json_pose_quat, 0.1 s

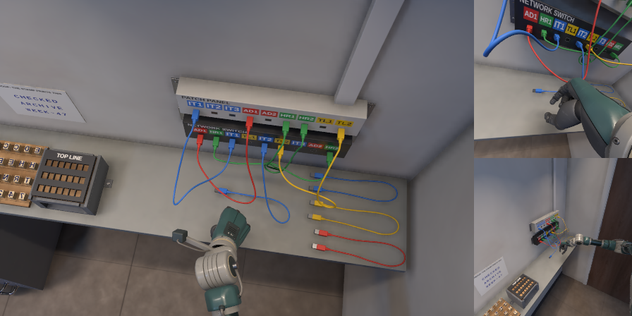R 577 -319 959, 21 26 -94, 92 -39 9, 9, tips 15 29 125, 15 64 125, 6 43 74, -10 40 66, -21 39 59. Base. Camera 303 -402 2076, 38 6 -93, 15 -99 0
{"arm": {"position": [0.577, -0.319, 0.959], "rotation": [0.050, -0.818, -0.550, -0.160], "gripper": 0.009, "thumb": [0.015, 0.029, 0.125], "index": [0.015, 0.064, 0.125], "middle": [0.006, 0.043, 0.074], "ring": [-0.010, 0.040, 0.066], "little": [-0.021, 0.039, 0.059]}, "base": [0.000, 0.000, 0.000]}

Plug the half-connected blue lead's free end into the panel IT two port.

{"arm": {"position": [0.607, -0.311, 0.943], "rotation": [0.054, -0.792, -0.598, -0.113], "thumb": [0.015, 0.029, 0.124]}}
